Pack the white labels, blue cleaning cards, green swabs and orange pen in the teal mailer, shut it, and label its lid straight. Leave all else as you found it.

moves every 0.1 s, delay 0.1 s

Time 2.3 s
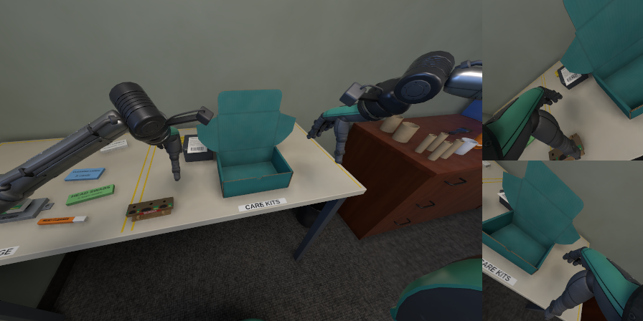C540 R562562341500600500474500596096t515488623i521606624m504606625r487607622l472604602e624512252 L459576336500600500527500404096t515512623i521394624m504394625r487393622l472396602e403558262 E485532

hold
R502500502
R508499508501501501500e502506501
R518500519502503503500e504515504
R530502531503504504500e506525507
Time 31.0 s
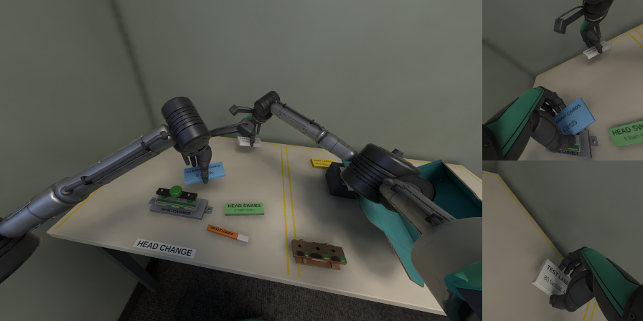C540 R515590399499600502480498598048t514509624i522573626m504570625r488569621l472568609e573553308 L478579332500600502526502404051t514493624i520427625m504427626r488428622l472432609e415562269 E485532

R499468500
R499470500
R500473500
R500483500 Lt501483499m501506498r500502499
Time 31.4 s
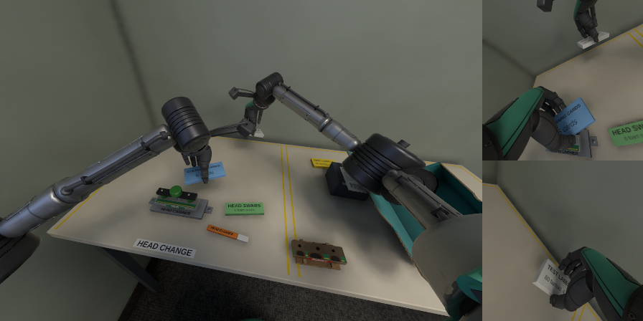C540 R515578399499600502479498598048t514509624i522573626m504570625r488569621l472568609e571549309 L478579332500600502526502404051t514493624i520427625m504427626r488428622l472432609e415562269 E485532

hold
hold
hold
R501500499
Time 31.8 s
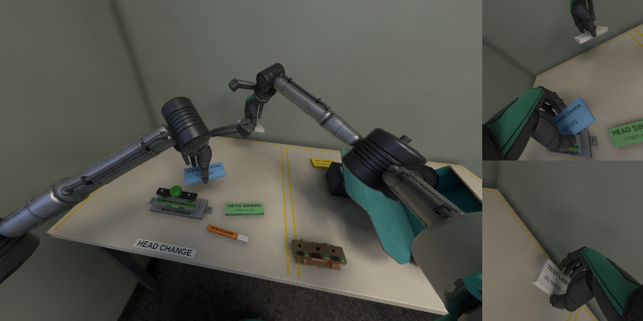C540 R514575399499600502479498598048t514509624i522573626m504570625r488569621l472568609e571548309 L478579332500600502526502404051t515493624i520427625m505427625r488428621l472432609e415562269 E485532

R501500497
R504505485500502500500e517503496
R509510470500504500500 Le498497501
R516517456500506500500t502516499i499488498
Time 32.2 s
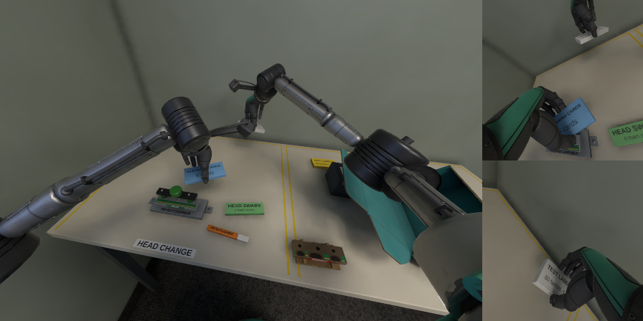C540 R516576395500600502481498598048t514509624i522573626m504570625r488569621l472568609e578549307 L479579332500600502526502404051t515493624i520427625m505427625r488428621l472432609e415561269 E485532

R519520448500507500500 L500499499
R519523443499507500500
R515524441499506500500
R509523440
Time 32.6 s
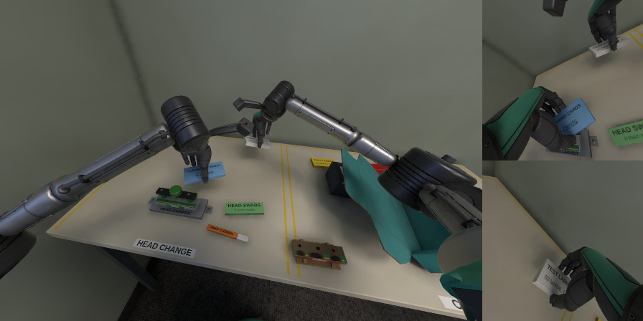C540 R522583378500600503489497599047t515509625i522573626m504570625r488569621l472568609e591554300 L478579332499600502526502404051t515493624i520427625m505427625r488428621l472432609e415561269 E485532

R503523442499502500500e527502479
R500521454
R499520468
R499520483
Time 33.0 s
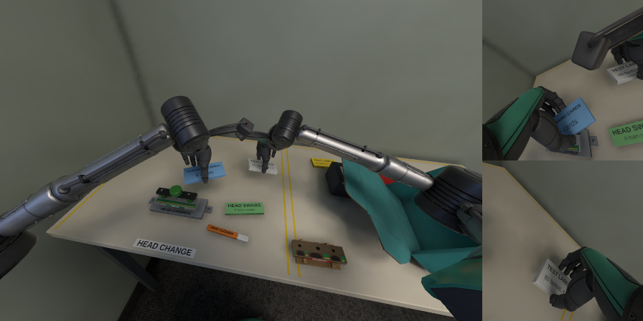C540 R524594354500600503493497600047t515509625i522573626m504570625r488569621l472568609e604556291 L478579332500600502526502404051t515493624i520427625m505427625r488428621l472432609e415561269 E485532

R499519494 Lr499501500
R500512500
hold
hold
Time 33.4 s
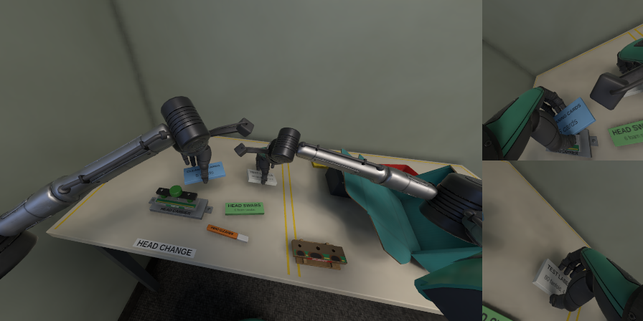C540 R524600351500600502493498600047t515509625i522573626m504570625r488569621l472568609e604558289 L478579332500600502526502404051t515493624i520427625m505427625r487428621l472432609e415561269 E485532

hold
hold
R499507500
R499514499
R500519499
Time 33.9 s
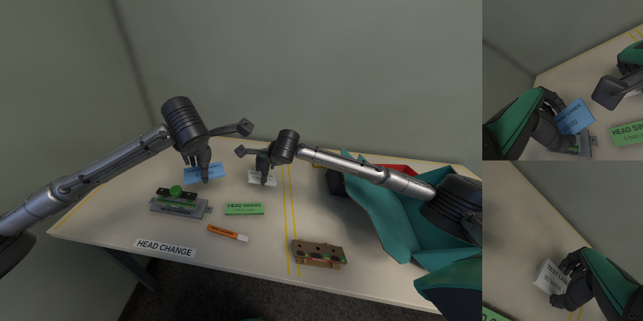C540 R524603351500600502493498600047t515509625i522573626m504570625r488569621l472568609e604559289 L478579332500600502526502404051t515493624i520427625m505427625r487428621l472432609e415561269 E485532

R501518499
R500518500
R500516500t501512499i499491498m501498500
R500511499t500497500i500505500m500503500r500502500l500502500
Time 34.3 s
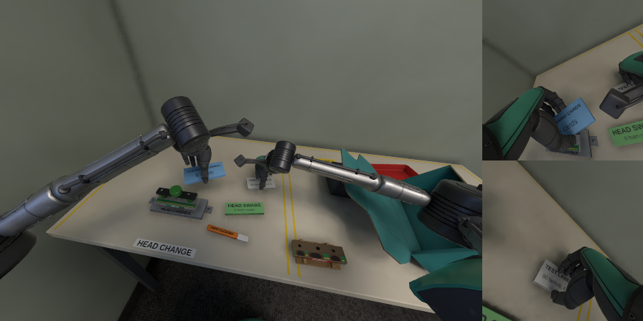C540 R524609352499600502493498600028t516522624i521562624m504567624r488569621l472568609e604561289 L478579332500600502526502404051t515493624i520427625m505427625r487428621l472432609e415561269 E485532

Rt499488501i501513502m500507501r500504500l500503500
Rt499487501i501514502m500507501r500505500l500504500
Rt499491500i501513502m500507501r500504500l500504500
Rt500494500i501513502m500507501r500504500l500504500
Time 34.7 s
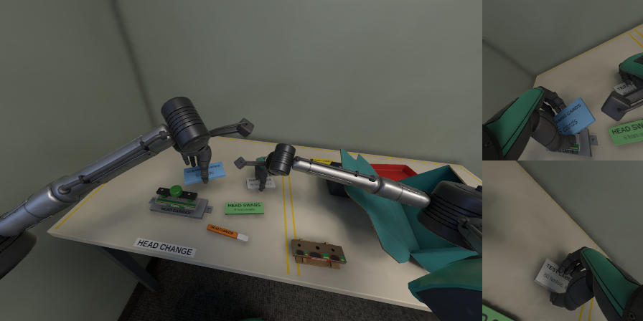C540 R524610352499600503493497600045t515510625i521567624m504572624r487574621l472571609e604561289 L478579333500600502526502404051t515493624i520427625m505427625r487428621l472432609e415561269 E485532

Rt500494500i500518502m500512501r500508500l500508500
Rt500491500i500527501m500519501r500514500l500517500
Rt500493500i500530500m500520501r500513500l501515500
Rt500497500i500530499
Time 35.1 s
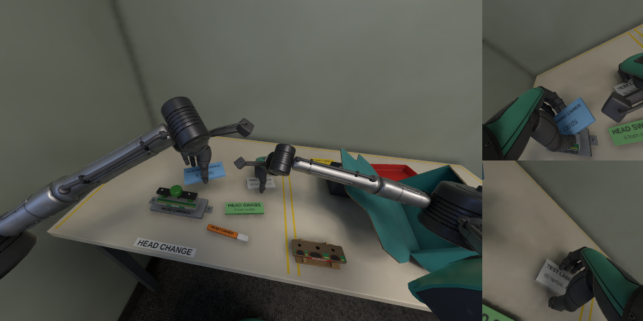C540 R524611351499600503493497600073t514501625i521589625m504590625r487587621l472588610e604561289 L478579332500600502526502404051t515493624i520427625m505427625r487428621l472432609e415561269 E485532

Rt501502500i500511499m500502500r500503500l500504499
R500499500t501504500i500494501m500496500
Ri500489501
Rt500502500i500490501m500497500
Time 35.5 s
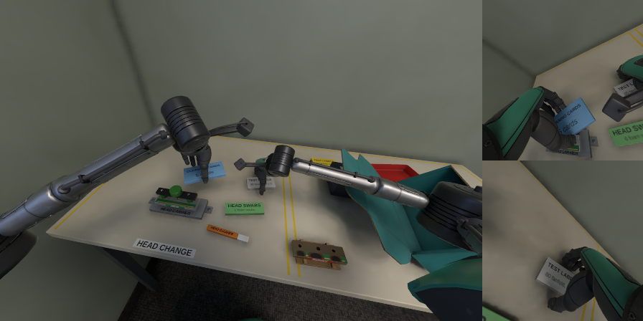C540 R524611351500600502493498600074t515503625i521594625m504591625r487590621l472592608e604562288 L478579332500600502526502404051t515493624i520427625m505427625r487428621l472432609e415561269 E485532

hold
hold
R499486500498495498500t500502500i500497500m500497500r500496500l500497501 L485497495500501500500
R496472499497490496500t500507500i500492500m500492500r500491500l500492501 L468493489500502500500t499483499i501509499m500507498r501501500
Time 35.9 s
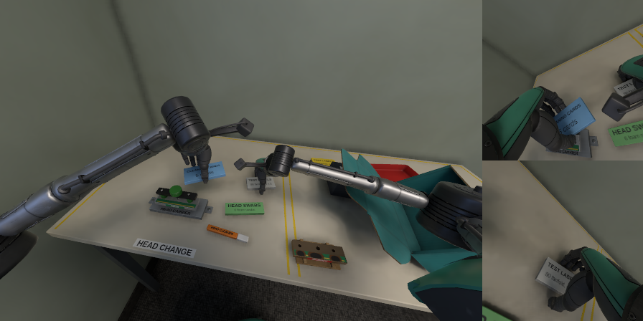C540 R524610351501600501491499600070t515504625i521589625m504589625r487589621l472591609e603561288 L477578332499600502526502403051t515493624i520427625m505427625r487428621l472432609e413561268 E485532

R487461497495482494500t500511500i500488500m500488500r500487500l500488501 L452489483500504500500
R477461494492475492500t500511500i500488500m500488500r500488500l500489500e484486519 L444487479500505500500
R469460492490471490500t500511500i500488500m500488500r500488500l500490499e475485525 L439486478500505500500
R465460491490470489500t500510500i500495500m500495500r500495500l500496500 L438487479499505500500
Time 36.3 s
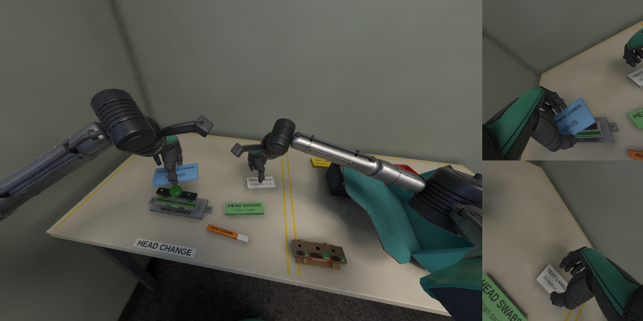C540 R518596350510599494466509594047t515515625i521577625m504577625r487576621l472578610e601557293 L459574325500600502521502402051t514493624i522427626m504427625r488428622l472432609e401561258 E485532

R464460490491470490500t500508500i500495500m500495500r500495500l500496500 L439488478499505500500
R466461490491470490500t500503500i500497500m500497500l500497500 L441489475499504500500t501483499i499509498e465484443
R467462490491470490500i500499500m500499500 L446489468500504500500e468479435
R468463490491470490500t500505499i500496500m500498500 L452489462500504500500e474473431
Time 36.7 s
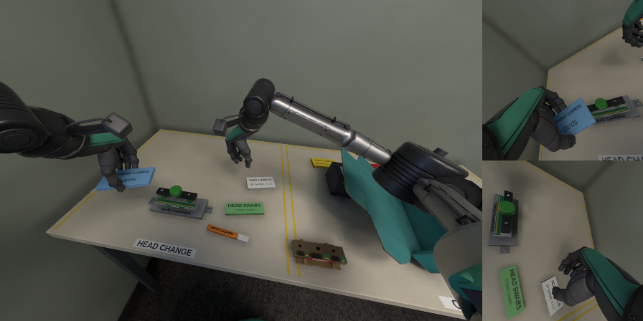C540 R505580345529595489434528569033t515523625i521571626m504571625r487570621l472573609e586551303 L434570315500600502514502401050t514493624i521427626m504427625r488428622l472432609e385557237 E485532

R468463490491471490500t500502500i500499500 L461491464499504500500
R468463490491471490500t500505499i500497499 L471493473
R467463490490471490500t500499500i500501500e448467508 L485496485499501500500
R468465489490471490500i500501500e452458502 L495499495
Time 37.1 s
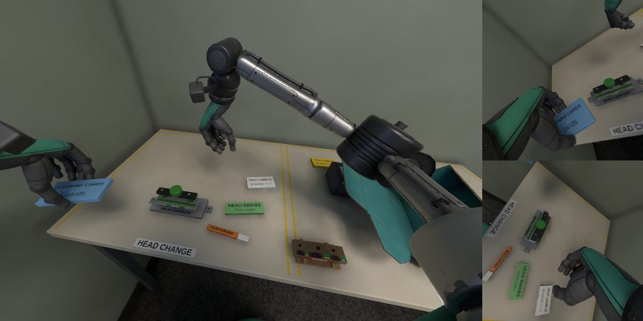C540 R491563341548588493417548528027t515526624i521568625m504569625r487569621l472572609e561539311 L420566302500600502510502400050t514493624i521427626m504427625r488428622l472432609e377544210 E485532

R472468490492474492500e457456498
R478474491494479494500e465463495
R488485495497488496500e480479495
R496494498 Lt502482499
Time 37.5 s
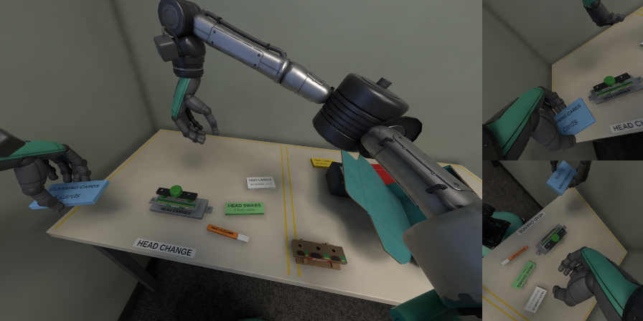C540 R482553337557582501418557498030t515525624i521569625m504569625r487569621l472572609e547524310 L419566302500600501509501400050t514493624i521427626m504427625r488428622l472432609e377544209 E485532

hold
hold
hold
hold
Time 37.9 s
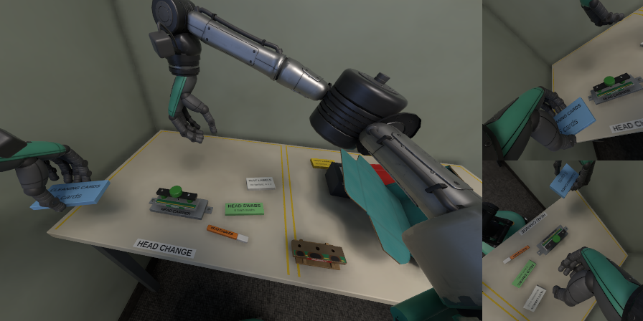C540 R482553338557582502418557498030t515525624i521569625m504569625r487569621l472572609e546525310 L419567302500600501510501400050t515493624i521427626m504427625r488428622l472432609e377544209 E485532

B500499500
R500499500 B498496497
B494490494
B491483490
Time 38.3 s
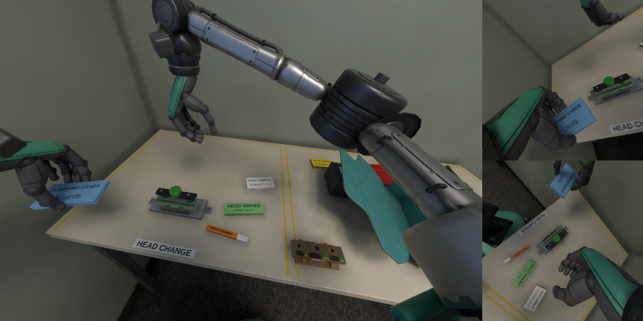C540 R482553338558582502418558498030t515525624i521569625m504569625r487569621l472572609e546525310 L420567302500600501510501400050t515493624i521427626m504427625r488428622l472432609e377544209 E485532

B488477487
B485472484
B482467481
B479462478
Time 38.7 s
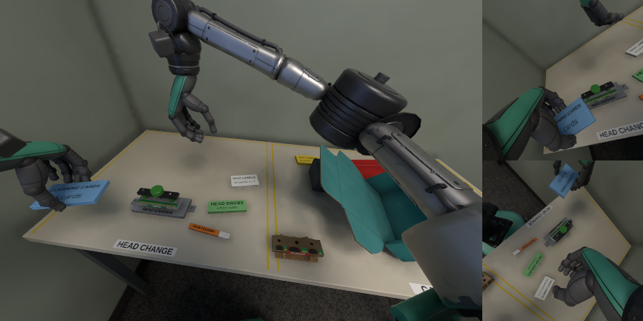C540 R482553338558582502418558498030t515525624i521569625m504569625r487569621l472572609e547524310 L419567302500600501510501400050t515493624i521427626m504427625r488428622l472432609e377544209 E485532

B477458476
B475455474
B473452472
B471449470
